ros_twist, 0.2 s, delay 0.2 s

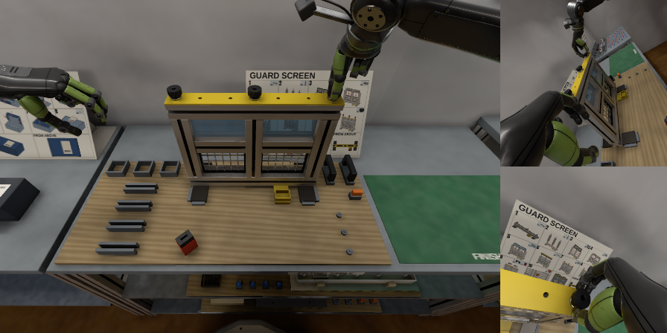R 568 -190 353, 0 1 -100, 95 -32 -1, 24, tips 15 26 124, 24 66 126, 6 66 125, -10 42 56, -21 42 51. L 465 322 342, 12 -32 -94, -32 88 -34, 43, tips 15 -18 125, 24 -76 125, 6 -75 125, -10 -41 66, -22 -39 60. Base. Head 0 49. Camera 102 0 626, 66 0 -75, 0 -100 0

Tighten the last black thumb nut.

right_twist: {linear: {x: 0.000, y: 0.001, z: -0.005}, angular: {x: 0.00, y: 0.06, z: -2.05}}
right_gripper: {position: 0.010}
right_thumb: {thumb_x: 0.000, thumb_y: 0.000, thumb_z: 0.000}
right_index: {index_x: 0.000, index_y: 0.000, index_z: 0.000}
right_middle: {middle_x: 0.000, middle_y: 0.000, middle_z: 0.000}
right_ring: {ring_x: 0.000, ring_y: 0.000, ring_z: 0.000}
right_little: {little_x: 0.000, little_y: 0.000, little_z: 0.000}
left_twist: {linear: {x: 0.000, y: 0.000, z: 0.000}, angular: {x: 0.00, y: 0.00, z: 0.00}}
left_gripper: {position: 0.043}
left_thumb: {thumb_x: 0.000, thumb_y: 0.000, thumb_z: 0.000}
left_index: {index_x: 0.000, index_y: 0.000, index_z: 0.000}
left_middle: {middle_x: 0.000, middle_y: 0.000, middle_z: 0.000}
left_ring: {ring_x: 0.000, ring_y: 0.000, ring_z: 0.000}
left_little: {little_x: 0.000, little_y: 0.000, little_z: 0.000}
cmd_vel: {linear: {x: 0.000, y: 0.000}, angular: {z: 0.00}}
head: {pan: 0.00, tilt: 0.00}
